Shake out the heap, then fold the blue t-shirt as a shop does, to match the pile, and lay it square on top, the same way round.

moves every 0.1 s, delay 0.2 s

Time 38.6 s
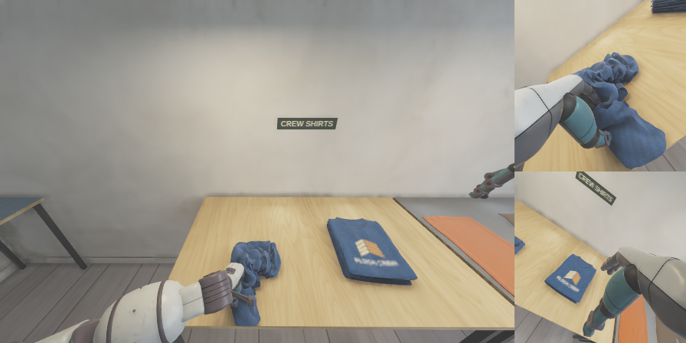C528 R648563329500600499501501600119t521486652i530630654m506630655e661590226 L477678346501600500490500400059t522480653i530402654m506400654e367622273 E500528

L500502500t501486498i500509499m500504499
L500502500t501483497i500511498m500504499
Lt500490498i500508499m500505500
L500502500t499498500i500503500
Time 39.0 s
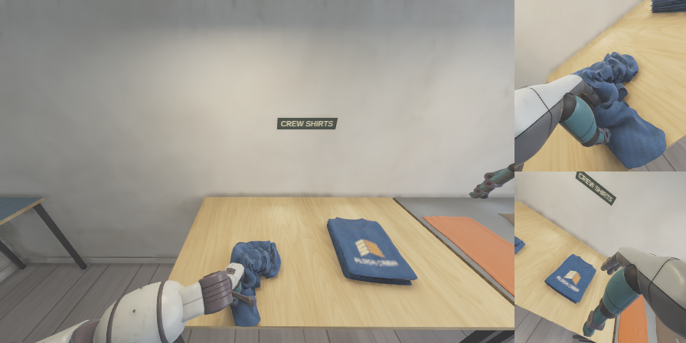C528 R648563329500600499501501600119t521486652i530630654m506630655e661590226 L476679346501600500490500400042t522469652i530410654m506404653e367622272 E500528

Lt499503502i500500501
Lt499504502i500499501
L501502499m500501501
Lm500502500
L500502500t500501500i500501500m500502500
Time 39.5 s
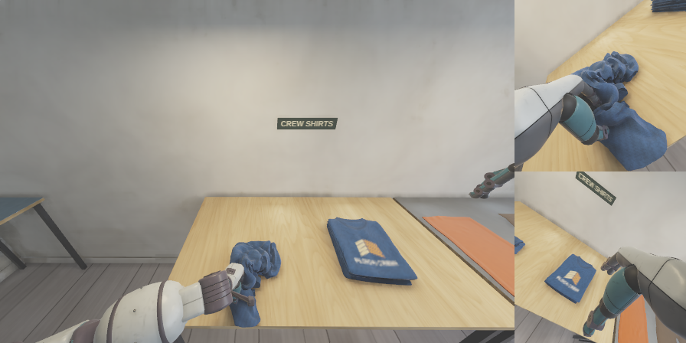C528 R648563329500600499501501600119t521486652i530630654m506630655e661590226 L477679346501600500490500400040t521469653i530412654m506407654e367622272 E500528

Lm500502500
L500502500t500501500
hold
Lt500501500i500499500
L500502500
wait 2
L500502499
hold
Lt500501500i500499500m500500501
Lt500504500i500496500m500498500
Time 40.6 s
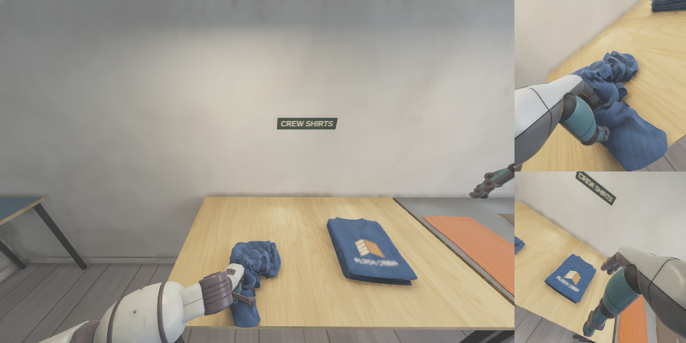C528 R648563329500600499501501600119t521486652i530630654m506630655e661590226 L476679346501600500490500400041t521471653i530412654m506408654e367622272 E500528

Lt500506500i500494500m500497500
Lt500506500
Li500495501
L500502501t501500500i500497501
Lt501498500i500499500
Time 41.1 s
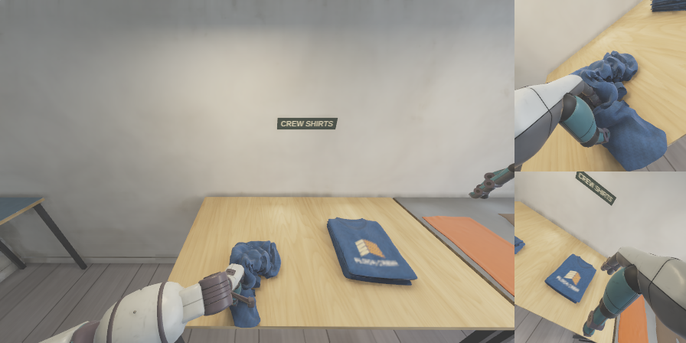C528 R648563329500600499501501600119t521486652i530630654m506630655e661590226 L476680346501600500490500400049t521477653i530408654m506406654e367622272 E500528

Lt501494500i500502500m500501500
Lt500491499i500503500m500502500
Lt500491499i500504500m500502500
L500502500t501486498i500508499m500505500
Lt501488498i500508499m500505500
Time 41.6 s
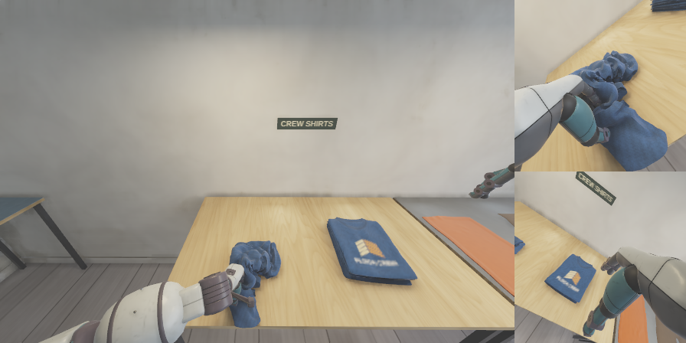C528 R648563329500600499501501600119t521486652i530630654m506630655e661590226 L476680346501600500490500400040t522469652i529411654m506408654e367622272 E500528

Lt501487497i500510498m500507499
L501502500t500492498m500506499
L501502500t500499500i500503500m500504500
L500502500t499504502i500499501m500501501
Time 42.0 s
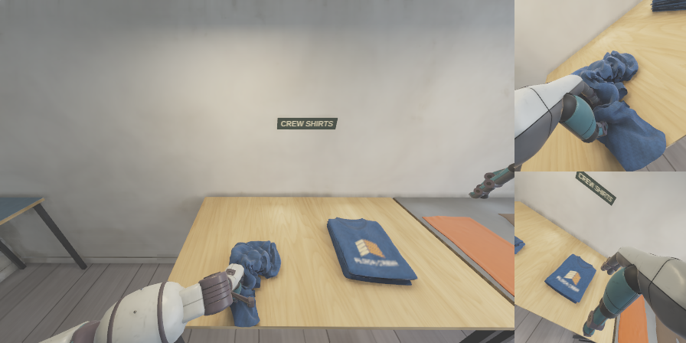C528 R648563329500600499501501600119t521486652i530630654m506630655e661590226 L476680346501600500490500400021t523457650i529419653m506414653e367622272 E500528

Lt499506502
hold
L500502500t500503501i500499501
L500503500t500502501i500498501
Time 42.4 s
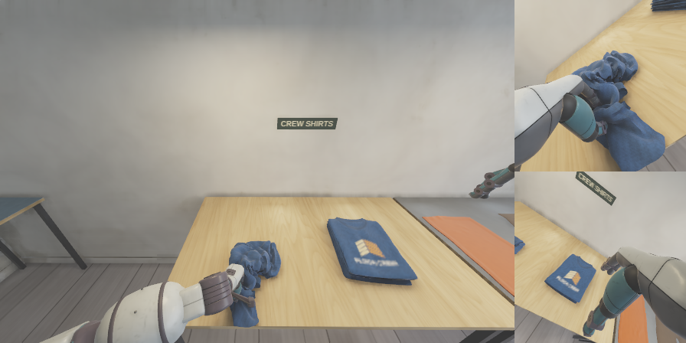C528 R648563329500600499501501600119t521486652i530630654m506630655e661590226 L476680346501600500490500400024t522461652i529420653m506415653e367622272 E500528

Lt500503501
Lm500501501
Lt500503501m500502501
L500502500t500501501m500499501
Li500500501m500502500
Lt500498499i500499500m500501500
Lt501491498i500503500m500503500
Lt501486496i500507498m500504499
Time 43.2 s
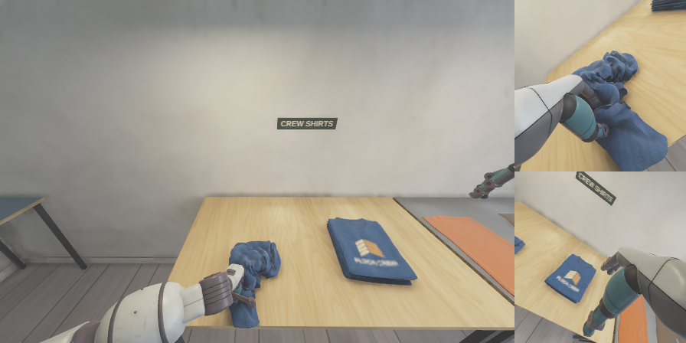C528 R648563329500600499501501600119t521486652i530630654m506630655e661590226 L477680346501600500490500400026t521465654i529420654m506417654e367623272 E500528

Lt502481495i500511497m500507498
Lt502481494i500513496m501507498
Lt502484494i500511496m501506498
L500502499t501485495i500511497m500505499
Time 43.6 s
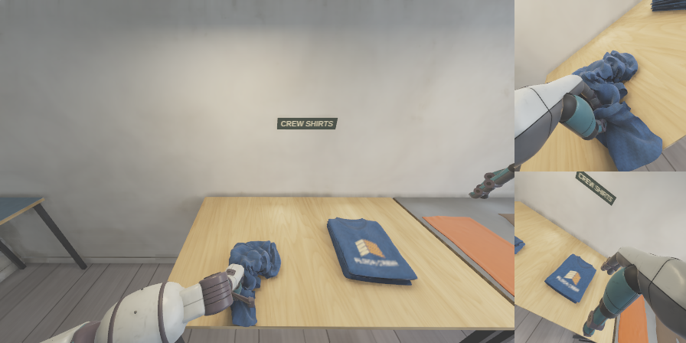C528 R648563329500600499501501600119t521486652i530630654m506630655e661590226 L476680346501600500490500400008t522452650i529426653m506422653e367623272 E500528

Lm500505499
L500502500t501486495
Lt501487496
L500503500t501488496i500510497
Lt501484494i500512496m500506498
Lt502483494i500513496
Lt502482493
Lm500506498
Li499514495
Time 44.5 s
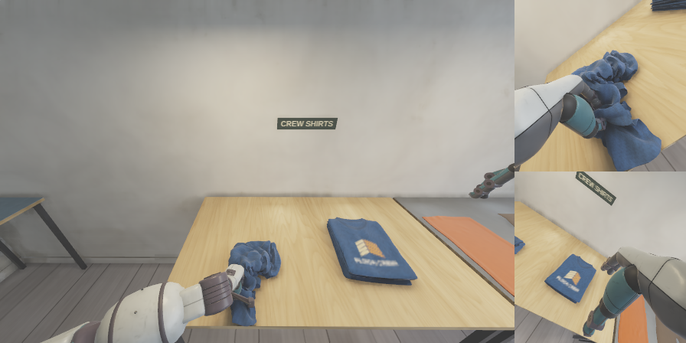C528 R648563329500600499501501600119t521486652i530630654m506630655e661590226 L477680346501600500490500400005t523451651i530427654m506425653e367623272 E500528

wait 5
Lm501506498
hold
Lt502481493
hold
hold
L500486500
L500469500
L501461502i500515495m500506498
L501462503e499489514
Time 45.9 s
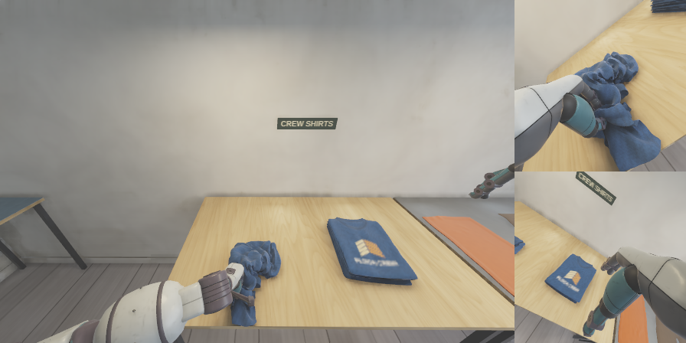C528 R648563329500600499501501600119t521486652i530630654m506630655e661590226 L477672346501600500490500400005t523451651i530426654m506426653e367621273 E500528

L502464503500500501500e500488516
L502464504t501481492
L503464505500502500500m501506498
L503465506499503500500
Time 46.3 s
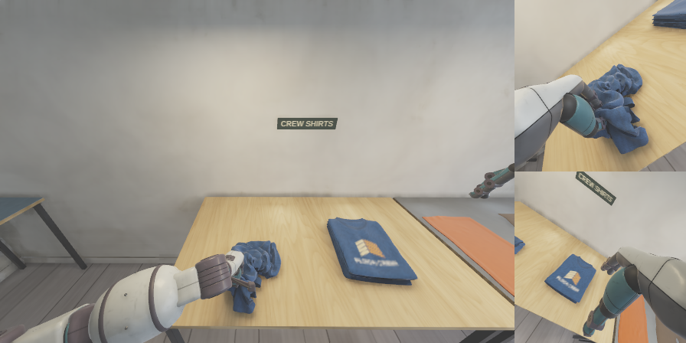C528 R648563329500600499501501600119t521486652i530630654m506630655e661590226 L477658347500600501490501400004t523451651i530427654m506426653e367617279 E500528

L504465509499504500500
L505465511500504500500m500506498e504486521
L506467513500503501500e506486522
L507467515500504501500e508487522
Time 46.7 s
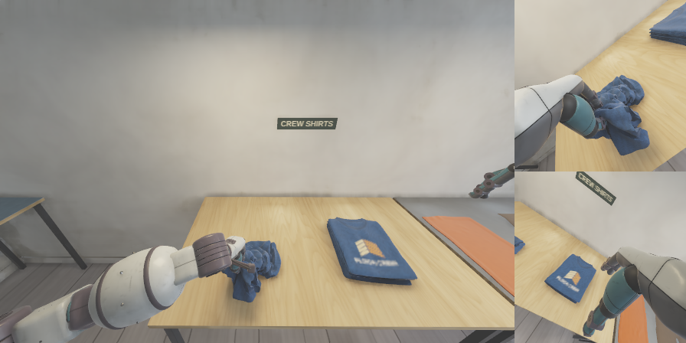C528 R648563329500600499501501600119t521486652i530630654m506630655e661589226 L479642351500600500485500401004t523451651i530427654m506427653e368611286 E500528

L508466517499504500500t501480492e509486522
L508468517499504500500
L509466518500504500500i499515494
L509467519500503500500
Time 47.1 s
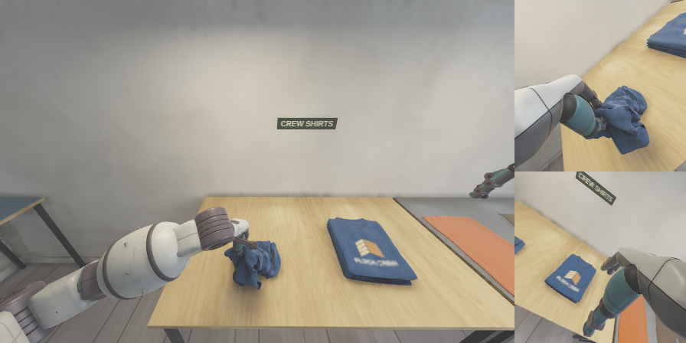C528 R648563329500600499501501600119t521486652i530630654m506630655e661589226 L482627358500600500479500402004t523451651i530427654m506427653e372606296 E500528

L509468519500503500500
L510467519500504500500
L510467518500504500500
L509467518500503500500e512481521
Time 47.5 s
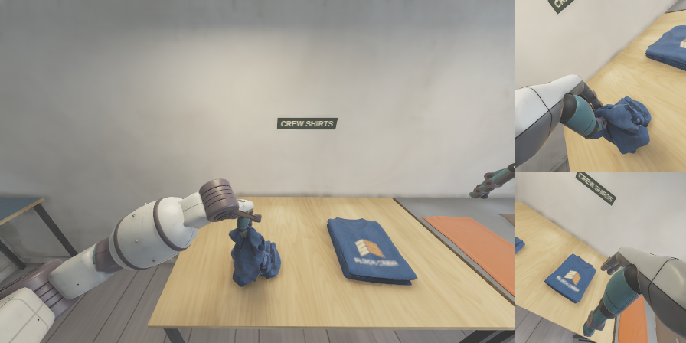C528 R648563329500600499501501600119t521486652i530630654m506630655e661589226 L486613366500600500474500403004t523451651i530427654m506427653e378600306 E500528

L509466517500503500500
L508466516500504500500
L507466514500504500500
L507465512501503499500
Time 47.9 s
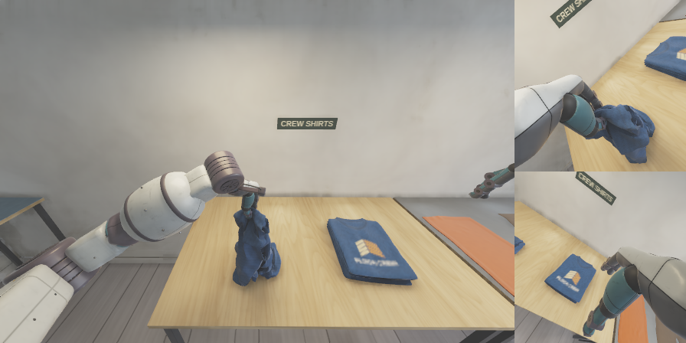C528 R648563329500600499501501600119t521486652i530630654m506630655e661589226 L490598374499600499469499405004t523451651i530427654m506427653e384592314 E500528

L507465511502503499500
L507465509502504499500
L505464508503504499500
L505464508503503498500e505480510
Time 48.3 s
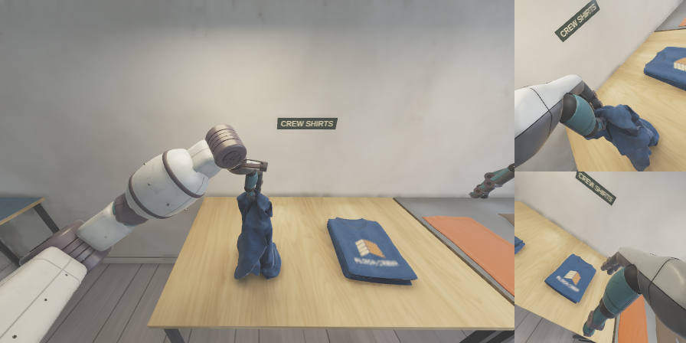C528 R648563329500600499501501600119t521486652i530630654m506630655e661589226 L494580379501600502463502407004t523451651i530427654m506427653e388584321 E500528

L505465508503503498500
L505463507503503498500
L505463507503503499500
L505464507503504499500
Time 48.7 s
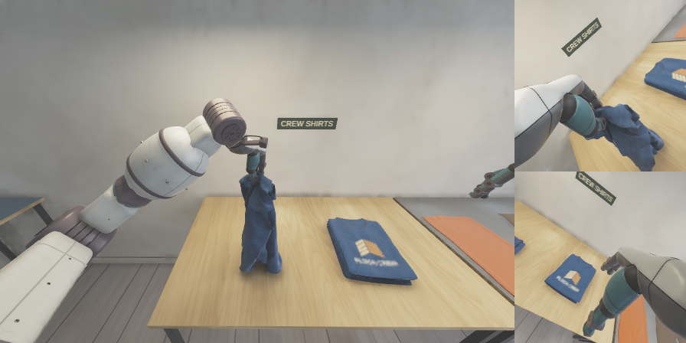C528 R648563329500600499501501600119t521486652i530630654m506630655e661590226 L496564383503600506459507409004t523451651i530427654m506427653e391576325 E500528

L505464506503504498500
L504463506503503498500
L504462505504503499500
L505462505504503498500
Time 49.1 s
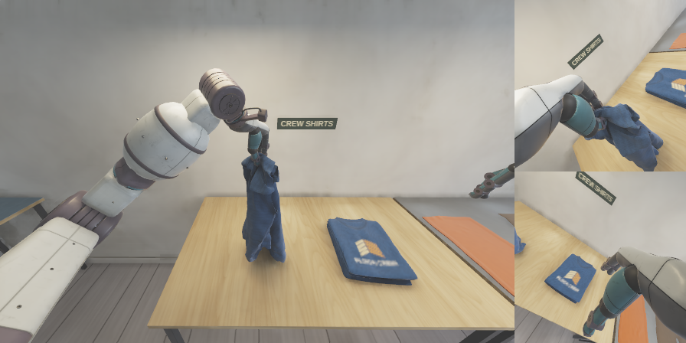C528 R648563329500600499501501600119t521486652i530630654m506630655e661590226 L498550385505599510455511411004t523451651i530427654m506427653e395568329 E500528

L505462504503503498500
L503466503503503499500
L502479502
L501493501501501499500
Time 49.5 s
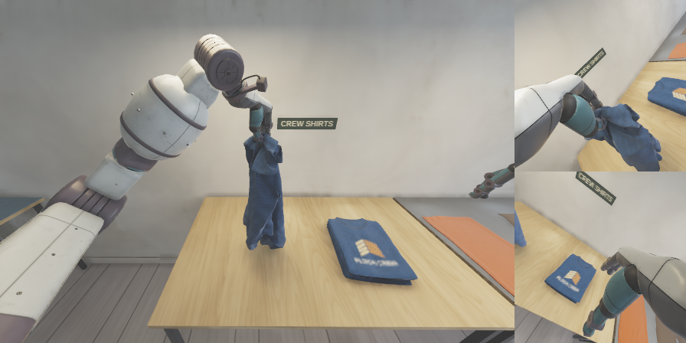C528 R648563329500600499501501600119t521486652i530630654m506630655e661590226 L500533387508599515451517415004t523451651i530427654m506427653e399559332 E500528

hold
hold
L500499500500500500500
L500499499
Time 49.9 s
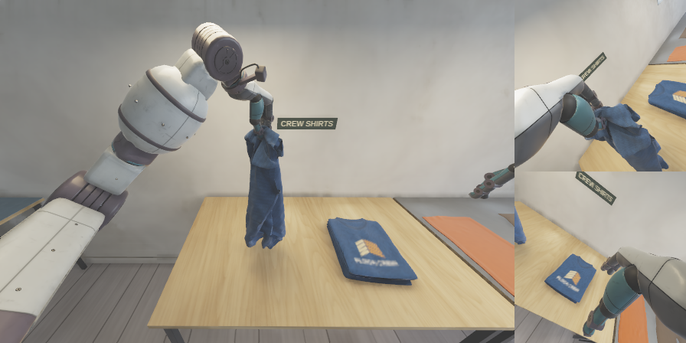C528 R648563329500600499501501600119t521486652i530630654m506630655e661590226 L500533387509598515450517415004t523451651i530427654m506427653e399558332 E500528

hold
hold
hold
hold
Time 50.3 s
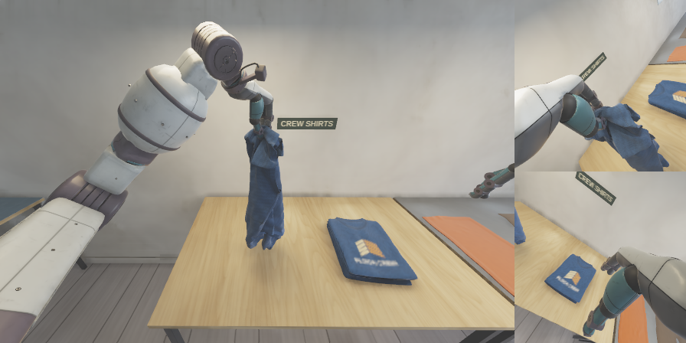C528 R648563329500600499501501600119t521486652i530630654m506630655e661590226 L500532387508599515450517415004t523451651i530427654m506427653e399558333 E500528

hold
L500500500
hold
hold
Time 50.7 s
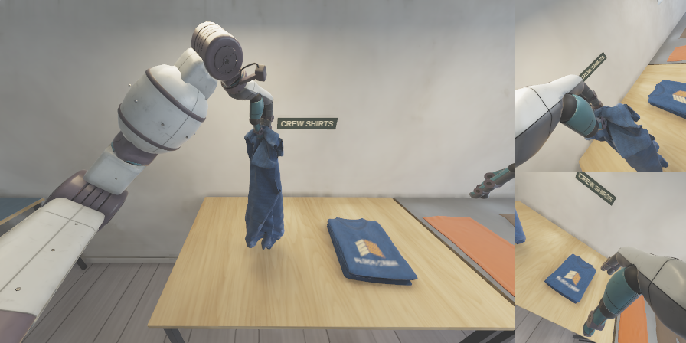C528 R648563329500600499501501600119t521486652i530630654m506630655e661590226 L500533387508599515450517415004t523451651i530427654m506427653e399558333 E500528

hold
hold
hold
hold
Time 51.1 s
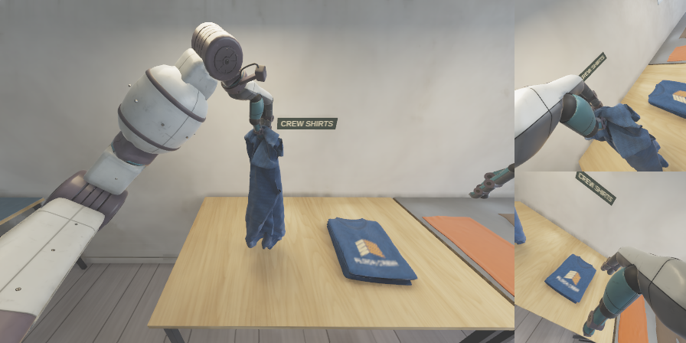C528 R648563329500600499501501600119t521486652i530630654m506630655e661590226 L500533387508599515450517415004t523451651i530427654m506427653e399558333 E500528

hold
R485505503501501506500t500501500i500499500m500499500
R470511505502503512500t500504501i500496501m500495500
R464514506503503515500i500495501
R463513507503503515500t500505501i500495501m500495500
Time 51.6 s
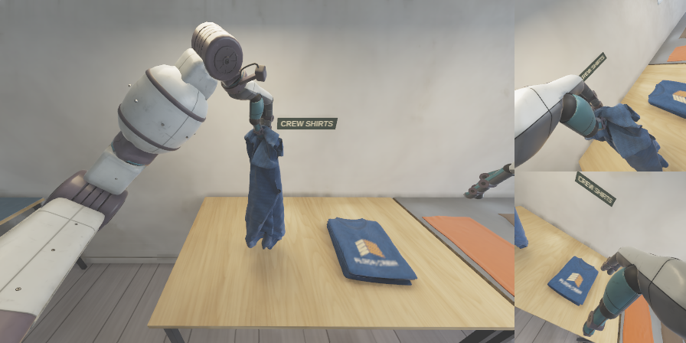C528 R641566330491600501503499600119t521488652i530628654m506629654e659593227 L500533387508599515450517415004t523451651i530427654m506427653e399558333 E500528

R464513507503503515500t500505501i500495500m500495500
R464514507503503515500t500507501i500497500m500499500
R464515507503503515500t500501500i500501500m500499500
R465514507503503515500t500503500i500498500m500497500
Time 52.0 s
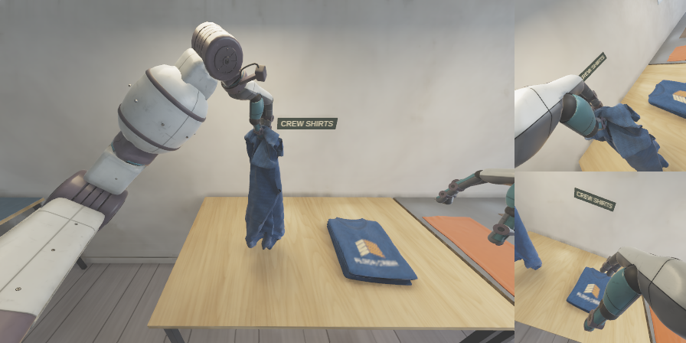C528 R621572334467594507509496600106t522495654i530621655m506623654e653605229 L500533387508599515450517415004t523451651i530427654m506427653e399558333 E500528

R464514508503503515500t500503500i500496500m500495500
R464514508503504515500t500504500i500494500m500494500
R464515508503504515500t500503500i500496500m500495500
R464515508503503515500t500504500i500496500m500495500
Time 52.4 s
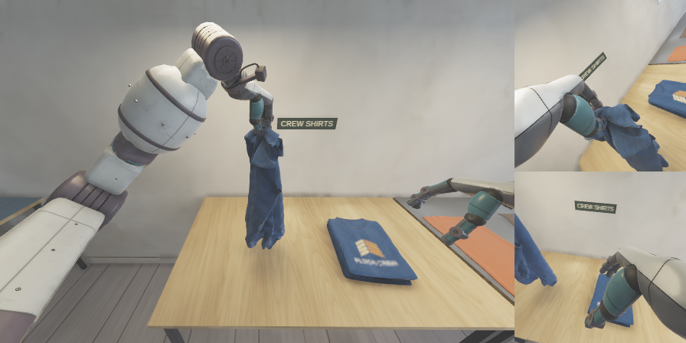C528 R605578338448584513516494599098t522499654i530617655m506618654e644618230 L500533387508599515450517415004t523451651i530427654m506427653e399558332 E500528

R463515508503503515500i500496500m500495500
R464515508503503515500t500504500i500495500m500495500
R464516509503503515500t500506500m500495500e461536500
R463516509503503515500t500504500i500495500m500495500
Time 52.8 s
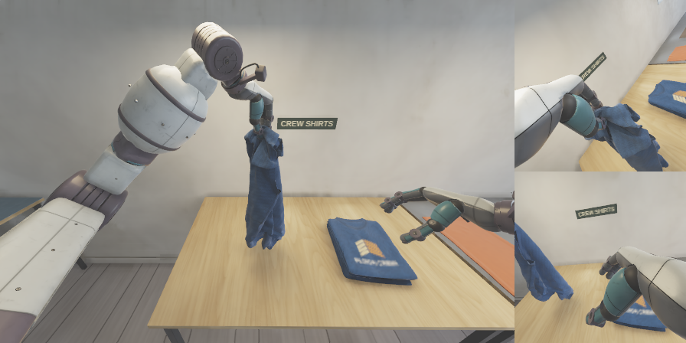C528 R588584342431570519521494597088t522503654i530612655m506612654e632632230 L500533387508599515450517415004t523451651i530427654m506427653e399558333 E500528

R463515509503503515500t500506500m500495500
R463515509503504515500t500503500i500496500m500495500
R463516509502504515500i500496500m500495500
R462516509502503515500t500502500i500496500m500495500e449527495
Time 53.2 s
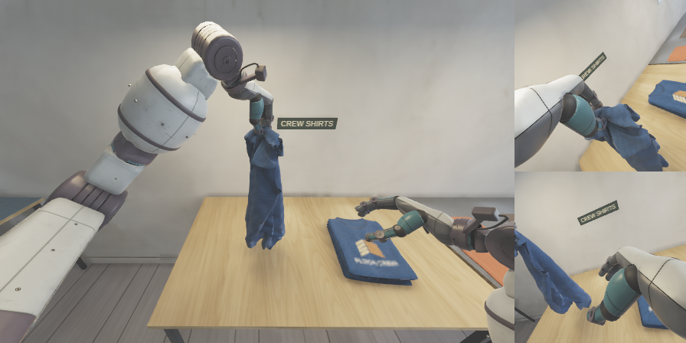C528 R571590346418552526528496596077t522509654i530607655m506606654e613646228 L500532387508599515450517415004t523451651i530427654m506427653e399558332 E500528

R463516510501502515500t500503500i500496500m500495500e447525494
R463517511501503515500t500504500i500496500m500496500e446522493
R462517511501503515500i500496500e444520491
R461517511501503515500t500503500i500495500m500497500e457514486
